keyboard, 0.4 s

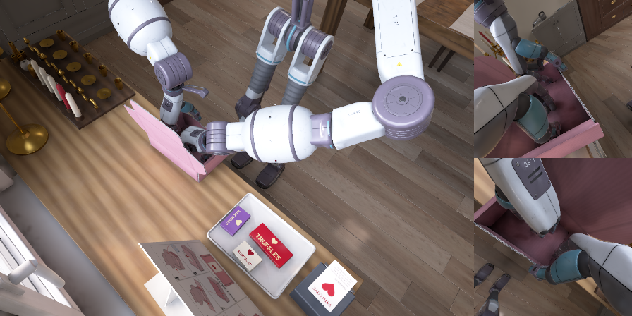R -131 888 766, 25 75 61, -55 63 -55, 20, tips 72 45 147, 31 121 156, 8 49 81. L -77 938 627, 0 100 2, 78 1 -63, 28, tips 22 -36 151, 29 -83 154, 6 -86 154. Camera 1720, 5 83 55, 100 -6 0

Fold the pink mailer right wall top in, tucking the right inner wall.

R> a7 r3 w6 z8 thumb -7 -1 3 index -4 11 -5 L> d2 s1 z7
